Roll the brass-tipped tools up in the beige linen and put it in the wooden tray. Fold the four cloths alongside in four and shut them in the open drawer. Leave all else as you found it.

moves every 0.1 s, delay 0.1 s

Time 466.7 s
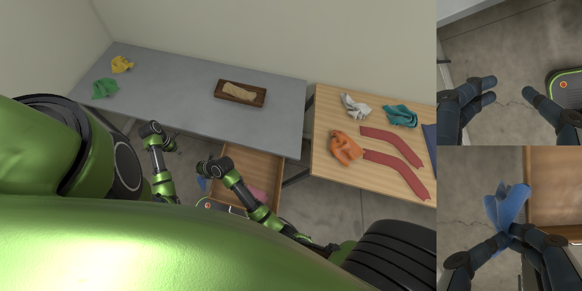C565 R484705303493600502596507472000t500491644i512505646m488505646e558651229 L437704341492596526579523443032t500525646i512476647m488476647e455650255 E518566

R502500499 L501500499
R503502498
R506505497501500501500
R509508496501500503500
R513511495501500504500
R516513494502500505500
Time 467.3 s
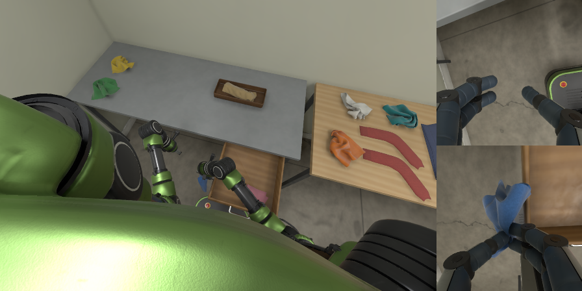C565 R486706302492600502596508472000t500491644i512505646m488505646e559651227 L437704341492596526579522443032t500525646i512476647m488476647e455650255 E518566

R518515494502500505500
R519516493502500505500
R519516493502500505500
R519516493502500506500
R520516493502500506500
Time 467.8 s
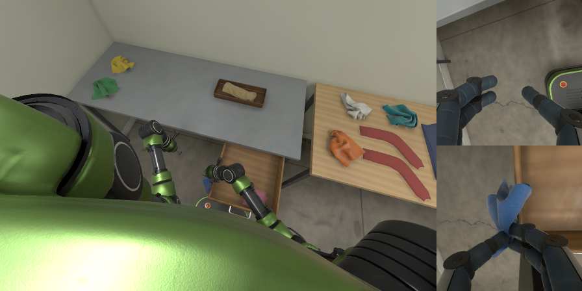C565 R493713300484599505595517472000t500491644i512505646m488505646e564650219 L437704341492596526579522443032t500525646i512476647m488476647e455650255 E518566

R520515494502501506500
R520515493502501505500
R520514493502500505500
R520514493502500505500
R520514493502500505500
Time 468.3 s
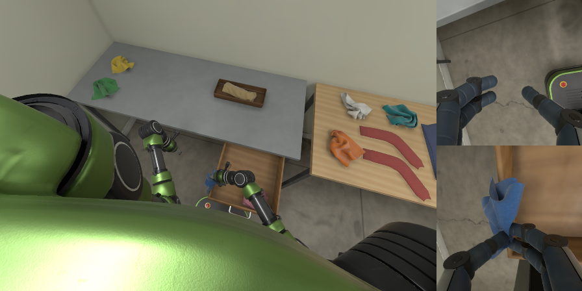C565 R500719298477597507593525472000t500491644i512505646m488505646e565649213 L437704341492596526579522443032t500525646i512476647m488476647e455650255 E518566

R520514492501500505500
R520514493501500505500
R520514493501500505500
R520514493502500505500
R520515493502500505500
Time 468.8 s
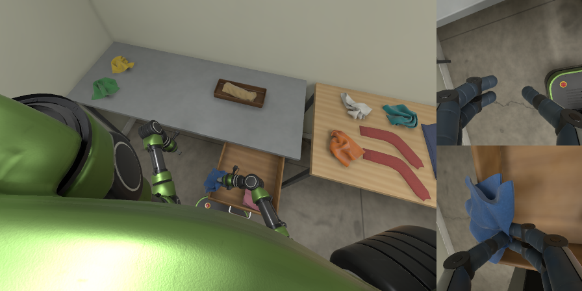C565 R508725295469595509591532473000t500491644i512505646m488505646e563648207 L437704341492596526579523443032t500525646i512476647m488476647e455650255 E518566

R519515493502500505500
R519516493501500504500
R518516493501500504500
R518516494501500504500
R518517494501500504500
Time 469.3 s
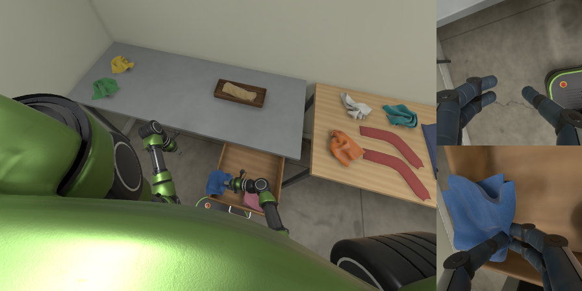C565 R517732293462592511588540474000t500491644i512505646m488504646e557647206 L437704341492596526579523443032t500525646i512476647m488476647e455650255 E518566

R518517494501500504500
R517517494501500504500
R517517494501500504500
R517518494501500504500
R517518494501500503500
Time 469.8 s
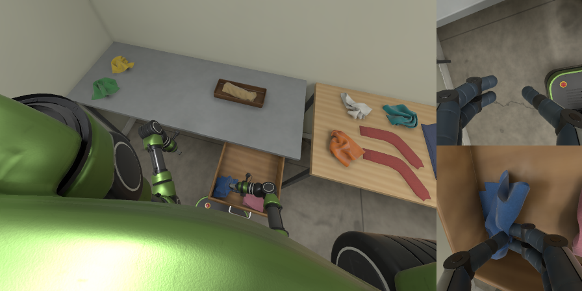C565 R524738291457589513585545474000t500491644i512505646m488504646e554648208 L437704341492596526579523443032t500525646i512476647m488476647e455650255 E518566

R517518494501500503500
R517518494501500502500
R516518494501500502500
R515517495
R514516495500500501500
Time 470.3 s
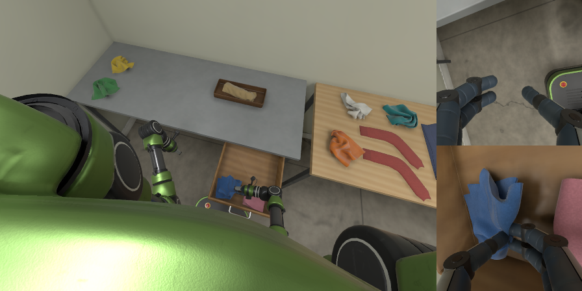C565 R531746288453587514583550475000t500491644i512505646m488504646e551649215 L437704341492596526579523443032t500525646i512476647m488476647e455650255 E518566

R511512496500500501500
R508509497
R505505498
hold
hold
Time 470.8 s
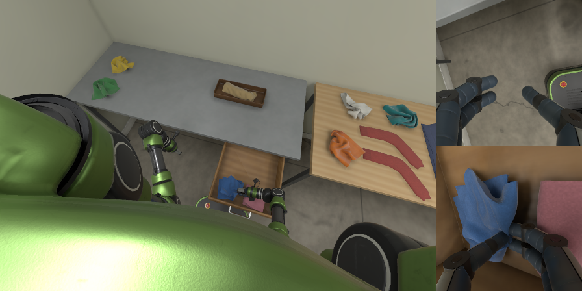C565 R535751287451586515582551475000t500491644i512505646m488504646e552650220 L437704341491596526579523443032t500525646i512476647m488476647e455650255 E518566

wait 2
Rt500505498
Rt500500499i500502500m500501499
Rt500491501i500511501m500511501
Rt500486501i500517501m500517501
hold
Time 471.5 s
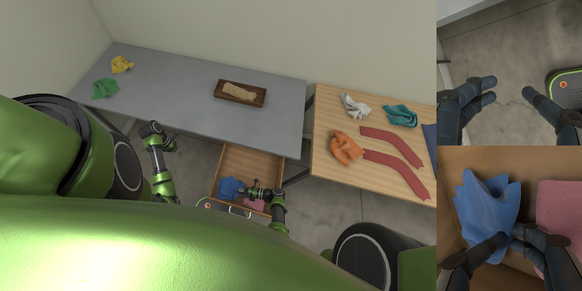C565 R535751287451586515583551475005t500487644i512510646m488509646e552650220 L437704341491596526579523443032t500525646i512476647m488476647e455650255 E518566

hold
hold
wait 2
R500499499
R500497499
R501495499
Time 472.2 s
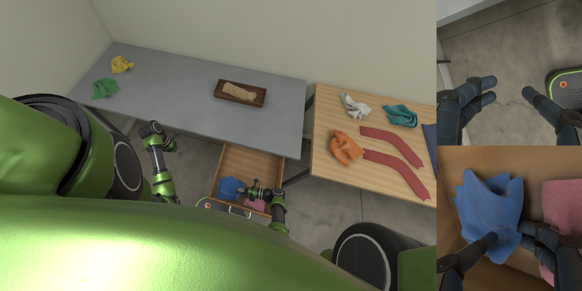C565 R535751287451586515583551475027t500477645i512522647m488521647e552650220 L437704341491596526579523443032t500525646i512476647m488476647e455650255 E518566

R503493499
R505491498
R507488497
R508484497
R508479497
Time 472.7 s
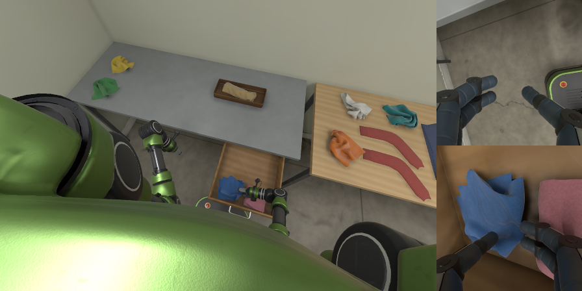C565 R537748286451586515583551475027t500477645i512522647m488521647e550650218 L437704341491596526579523443032t500525646i512476647m488476647e455650255 E518566

R506473498
R503470499
R501478499
R500488499
hold
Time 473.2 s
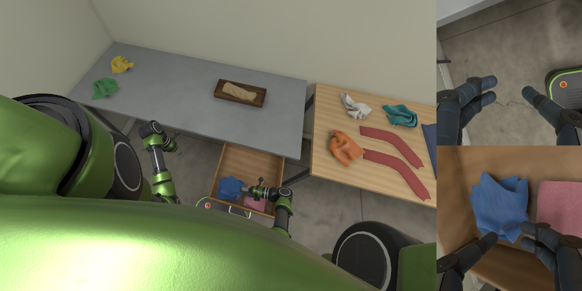C565 R539738286452586515583551475027t500477645i512522647m488521647e546648212 L437704341492596526579523443032t500525646i512476647m488476647e455650255 E518566

hold
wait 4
R499500500
hold
hold
hold
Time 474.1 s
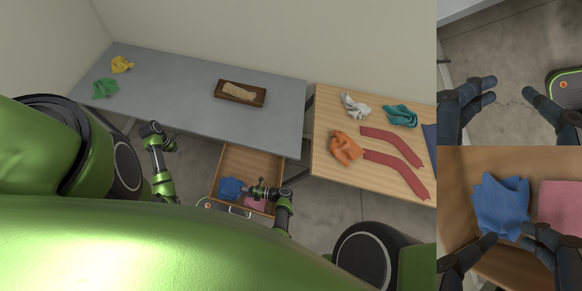C565 R539737286451586515583551475027t500477645i512522647m488521647e546648212 L437704341492596526579523443032t500525646i512476647m488476647e455650255 E518566

R499496500500500499500
R497493502499500497500
R494486504498499493500
R490480507497499490500
R485476511496499486500
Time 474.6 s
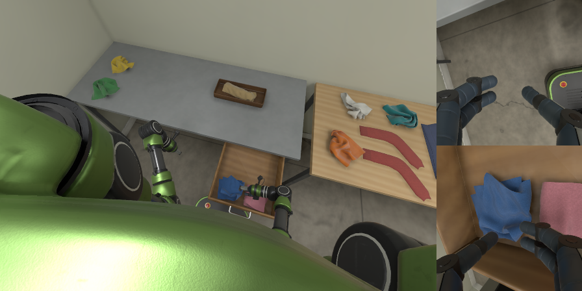C565 R538735287456589513585546475027t500477645i512522647m488521647e546648210 L437704341491596526579523443032t500525646i512476647m488476647e455650255 E518566

R481475516495500483500
R477478521495500481500
R475483526496500481500
R474488530496500483500
R475491531496500484500
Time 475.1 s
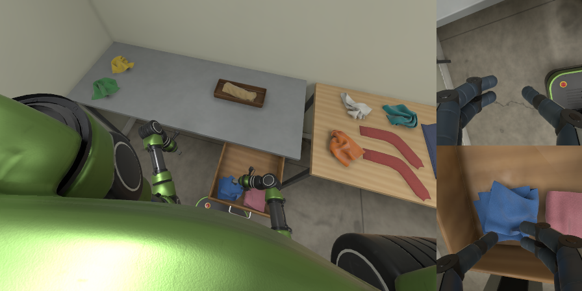C565 R530727295480598505594521473027t500477645i512522647m488521647e555647205 L437704341491596526579523443032t500525646i512476647m488476647e455650255 E518566

R477494530497500486500
R480496527497500488500
R484497520498501492500
R489498514499500495500
hold
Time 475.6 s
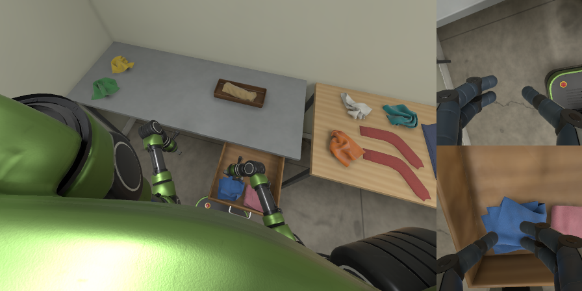C565 R522725306498600500596502472027t500477645i512522647m488521647e559650218 L437704341491596526579523443032t500525646i512476647m488476647e455650254 E518566

R498499502500500499500
hold
hold
hold
R501500501501500501500t500504500i500496500m500495500
R502500502503500503500t500511500i500489500m500494500
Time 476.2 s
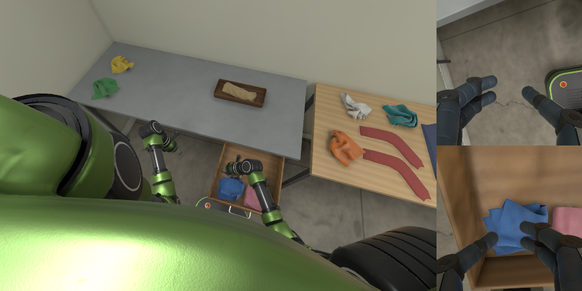C565 R521725307499600500596501472026t500478645i512521647m488521647e559650221 L437704341492596526579522443032t500525646i512476647m488476647e455650255 E518566

R504502505505501506500i500489500m500494500
R505504507507501509500t500505500i500495500m500494500
R506508509510502513500t500501500m500497500
R506512510511502515500t500506498i500495498m500494498
R506516509512502516500t500502500i500498500m500497500
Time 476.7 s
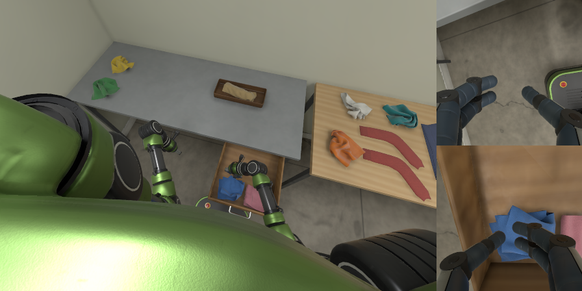C565 R522727311485598511594517472008t500487645i512512646m488513647e558650218 L437704341492596526579522443032t500525646i512476647m488476647e455650255 E518566

R505519509513502516500t500506498i500495498m500494498
R504522506513503516500t500498501i500501501m500501501
R504525505513503516500t500498501i500501501m500500501
R503527502512503515500m500501501
R502528501511503513500
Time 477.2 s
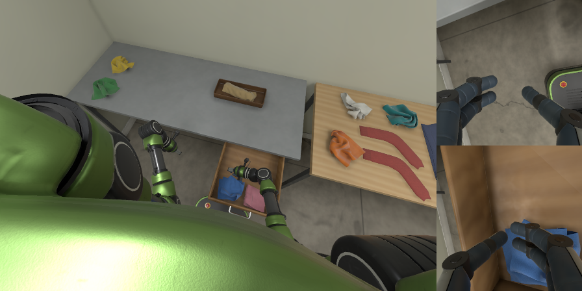C565 R523736314464589528586543474005t500489645i512511647m488511647e556650220 L437704341492596526579523443032t500525646i512476647m488476647e455650255 E518566

R500529499509502510500
R499529499507502508500
R498527498505501506500
R498523498503501504500
R499518498502501502500
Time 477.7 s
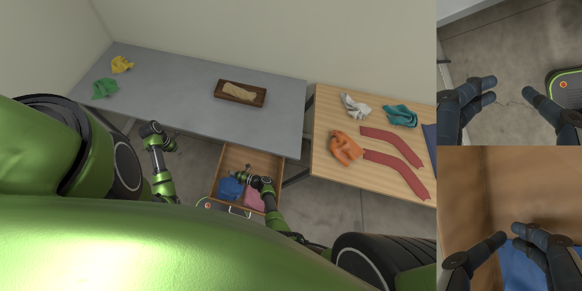C565 R523747315455581537580555477005t500488645i512511647m488510647e556651227 L437704341492596526579523443032t500525646i512476647m488476647e455650255 E518566

R499512498
R499507498501500501500
hold
hold
hold
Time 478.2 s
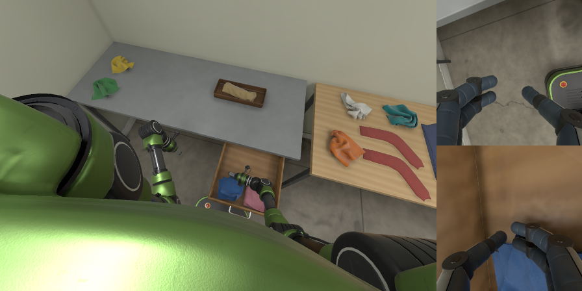C565 R522751314453579539579557477005t500488645i512511647m488510647e557651233 L437704341491596526579523443032t500525646i512476647m488476647e455650255 E518566

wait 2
R500500499
R500501499
R500502499
R500502499
R500502499
R500502500
R500503499
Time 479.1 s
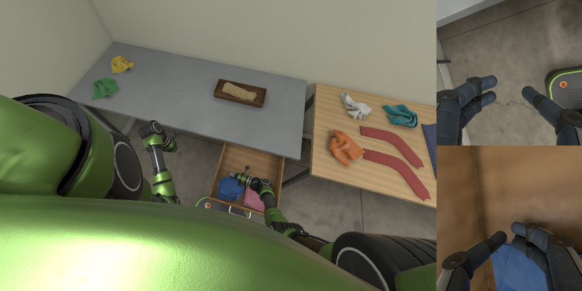C565 R522752314453579539579557477005t500488645i512511647m488510647e557651235 L437704341491596526579523443032t500525646i512476647m488476647e455650255 E518566

R500503499
R500502499
R500502500
R500503499m500501500
R500503499
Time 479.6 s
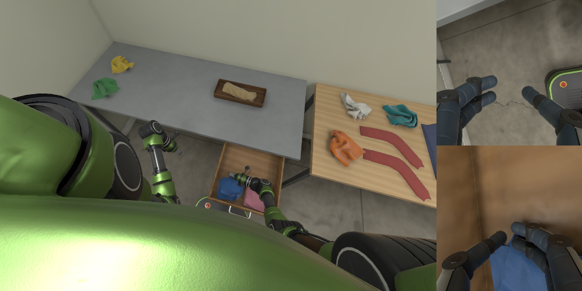C565 R522753314453579539579557477005t500488645i512511647m488509647e557650236 L437704341491596526579523443032t500525646i512476647m488476647e455650255 E518566

R500503499
R500499499m500504501
hold
Rm500505502
Rm500505502
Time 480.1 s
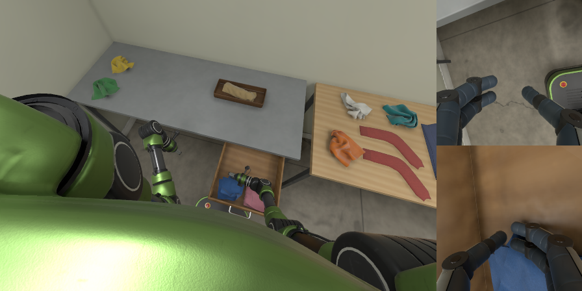C565 R523753314453580539579557477004t500488645i512511647m488509646e557650236 L437704341492596526579522443032t500525646i512476647m488476647e455650255 E518566

Rm500505502
hold
Rm500505502
hold
Rm500506502
R498500500
R495500500
R492500501
R491501501
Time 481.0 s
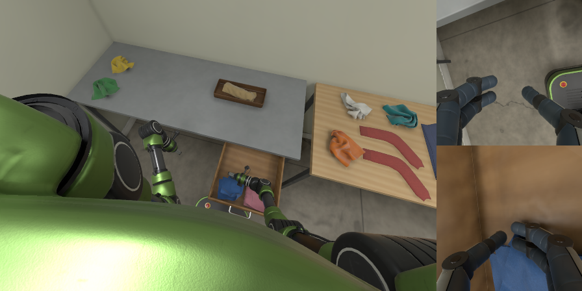C565 R521753315454580539579557477005t500488645i512511647m488510646e557651236 L437704341491596526579523443032t500525646i512476647m488476647e455650255 E518566

R490500501
R490500501m500506502
R490500501
R490500501
R490500501m500505503
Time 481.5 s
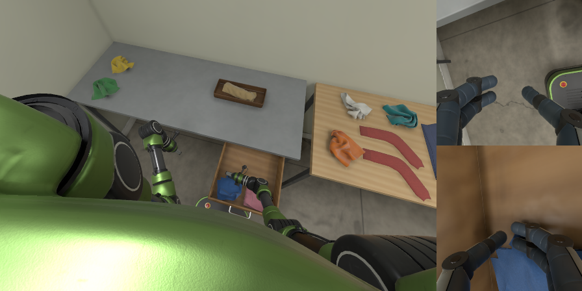C565 R518753315454580539579557477005t500488645i512511647m488511646e557650237 L437704341491596526579523443032t500525646i512476647m488476647e455650255 E518566

R490500501
R490500501
R490500501m500505502
R490500501
R490500501
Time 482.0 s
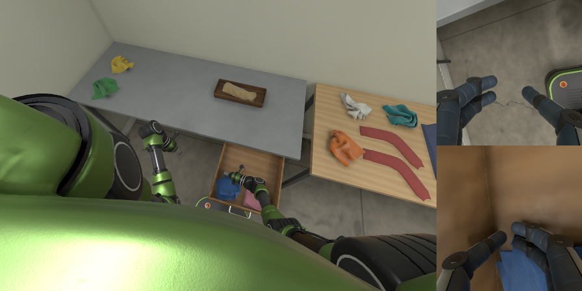C565 R514753316454580539579557477005t500488645i512511647m488511647e556650237 L437704341491596526579523443032t500525646i512476647m488476647e455650255 E518566

R492500501m500505501
hold
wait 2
Rm500504501
R498500499
R495500498
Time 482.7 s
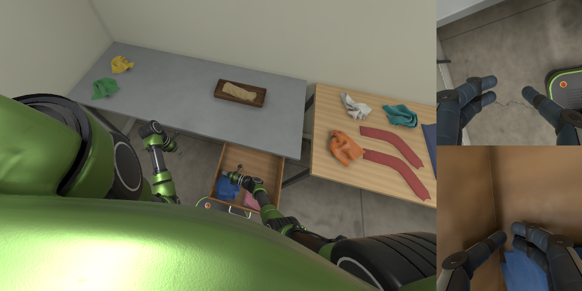C565 R512753316454580539579557477006t500488645i512511647m488511647e556650238 L437704341491596526579523443032t500525646i512476647m488476647e455650255 E518566

R493500496m500503501
R492500495
R492500495
R492500495
R493500496
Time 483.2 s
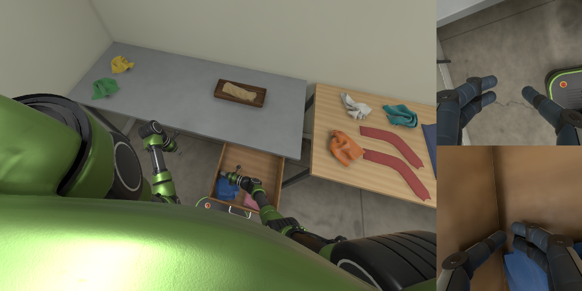C565 R509753315454580539579557477006t500488645i512511647m488511647e556650237 L437704341492596526579523443032t500525646i512476647m488476647e455650255 E518566

R496500497m500502502
hold
hold
Rm500502501
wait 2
R500497499t500495500i500505500m500508500
R500493499t500488500i500512500m500517500
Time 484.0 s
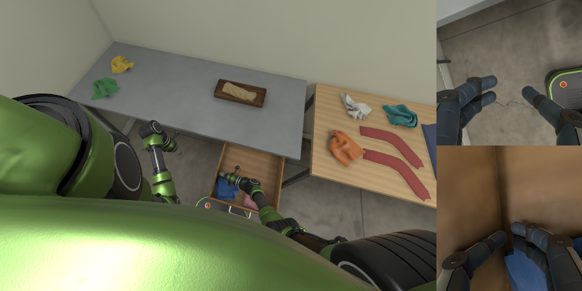C565 R508753315454580539579557477005t500488645i512511647m488511647e556650236 L437704341492596526579523443032t500525646i512476647m488476647e455650255 E518566

R501486498m500519499
R502479498500500500500m500516499
R504474498497500497500t500497500m500508499
R507470497495499493500m500498500
R511469496493498489500m500494501
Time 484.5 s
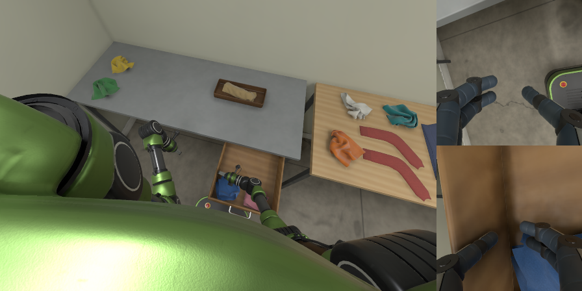C565 R508747314454580538579556477032t500477645i512522647m488530646e557651229 L437704341492596526579522443032t500525646i512476647m488476647e455650255 E518566

R516469494491497487500
R519471493490497486500m500496500
R521473492489498486500
R521473493489498485500
R519471494489498484500
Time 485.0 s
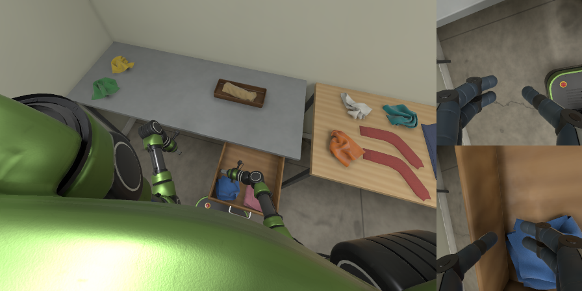C565 R515735312468591525589538474030t500476646i512523647m488524647e558650218 L437704341492596526579522443032t500525646i512476647m488476647e455650255 E518566

R517470495488498483500
R514469496487499483500
R511470497488500485500
R509473498489500486500
R507479498492500489500
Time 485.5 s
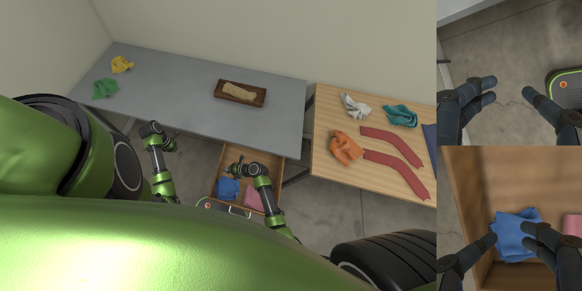C565 R522722309491599507595510472030t500476646i512523647m488523647e559650218 L437704341492596526579523443032t500525646i512476647m488476647e455650255 E518566

R504485499494500492500
hold
hold
hold
R500499499
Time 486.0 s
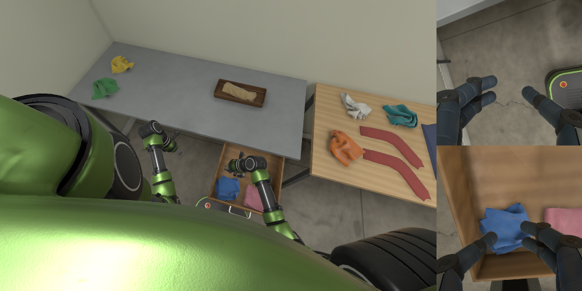C565 R524717309500600500596500471030t500476646i512523647m488523647e559650220 L437704341492596526579522443032t500525646i512476647m488476647e455650255 E518566

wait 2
R502499498 L504500498500499500500t500499500
R505499498 L509500497499498499500
R511498497 L518501495497496499500
R516497496 L526502492496495498500
R521495494 L535504490495493497500
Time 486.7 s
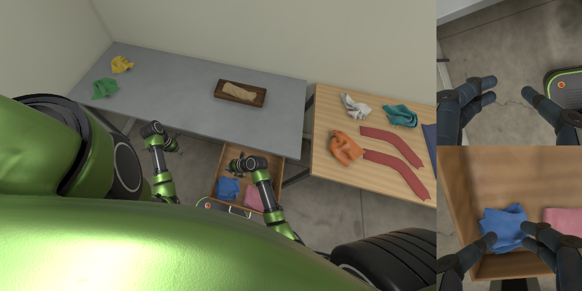C565 R526717308500600500596500471030t500476646i512523647m488523647e559650219 L441704340491597524581521445031t500524646i512476647m488476647e455650253 E518566

R524495493 L541504489494492496500
R526494493 L544505489493491496500
R527494494 L545505488493491496500
R527495494 L545505488493490496500
R526495494 L546505488493490495500
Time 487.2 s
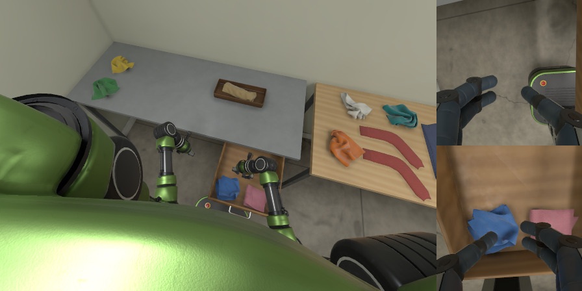C565 R535715306500600500596500471030t500476646i512523647m488523647e558649215 L456706336493599515587513453031t500524646i512476647m488476647e453650251 E518566

R526495494 L545505488493490495500
R526494494 L545505488493491495500
R525495494500501500500 L541504489494492496500
R522495494 L537503491495492496500
R517497495 L528503493496494497500
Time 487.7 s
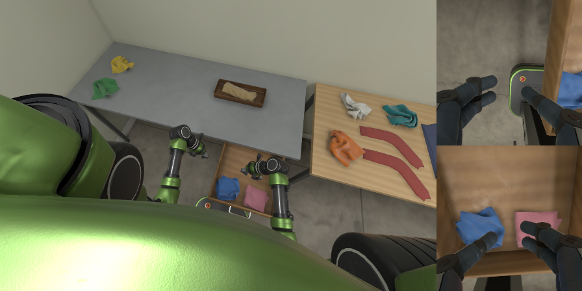C565 R546713304500600500596500471030t500476646i512523647m488523647e555649213 L475709331497600504593504465031t500524646i512476647m488476647e450649250 E518566

R511497496 L519502495497496497500
R506498498 L510501497
hold
hold
hold
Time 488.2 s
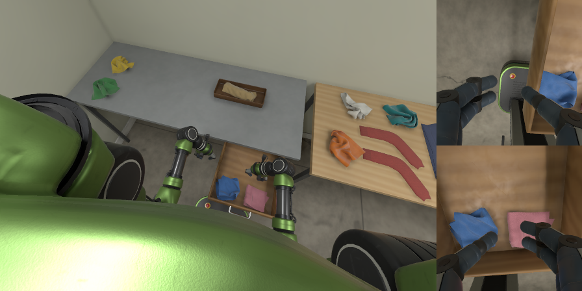C565 R551712303499600500596501470030t500476646i512523647m488523647e553649213 L483710330500600500595500470031t500524646i512476647m488476647e449650251 E518566

hold
hold
hold
L499500499
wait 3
R500498499 L500497499
R500492499e500492500 L500491499e500492500
R500483499e500483500 L500482499e500483500
R500473499e500476500 L500473499e500475500
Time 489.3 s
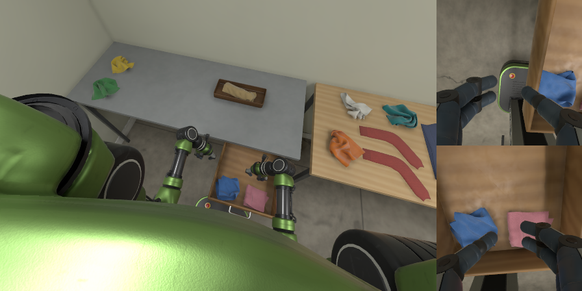C565 R551711303500600500596500470030t500476646i512523647m488523647e553650213 L483709329500600500595500470031t500524646i512476647m488476647e449650250 E518566

R500467499e500473500 L499468499e500473500
R499468499e500473500 L499468499e500473500
R499471499e500473500 L500471499e500473500
R500473499e500473501 L500473499e500473500
R500475500e500473501 L500475500e500473500
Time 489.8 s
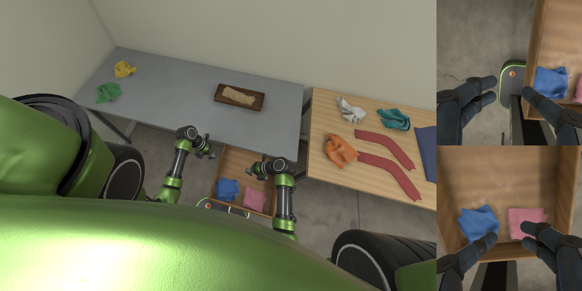C565 R551710303500600500596500470030t500476646i512523647m488523647e554649213 L483708329500600500595500470031t500524646i512476647m488476647e449650250 E518566

R500480500e500474501 L500480500e500474500
hold
L500495499
hold
hold
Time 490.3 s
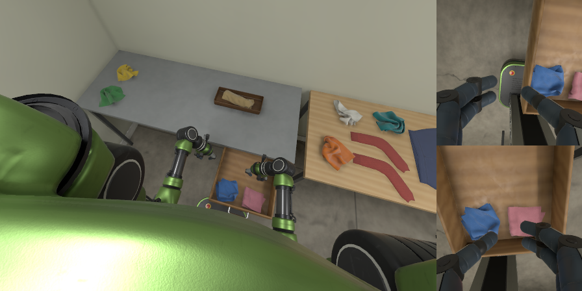C565 R551712303500600500596500470030t500476646i512523647m488523647e554649213 L483710330500600500595500470031t500524646i512476647m488476647e449650251 E518566

B500501500
B501506500
L499499499 B502514500
B504524500
B506534500
B507542500
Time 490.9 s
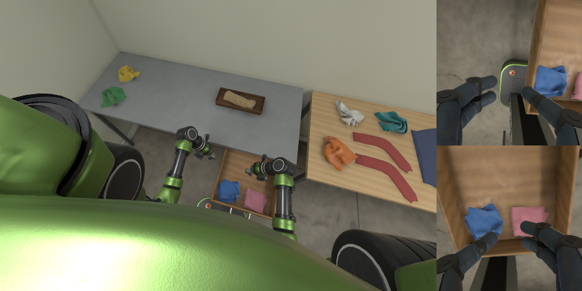C565 R549712304499600500596501470030t500476646i512523647m488523647e549649215 L482709330500600500595500470031t500524646i512476647m488476647e445650253 E518566

B508549500
B509555500
B510559500
B511562500
B511564500
